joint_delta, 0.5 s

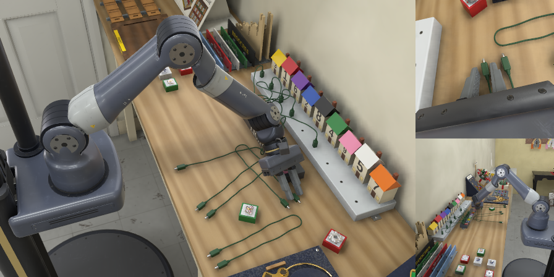R joints 9 59 76 -64 47 -65, 601 -237 866, 15 -69 -71, -98 -21 -1, 22. Torso joints 511. Base. Camera 117 -913 1848, 24 68 -70, 94 -33 0

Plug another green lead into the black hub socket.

R501497503503496500478 B500500500
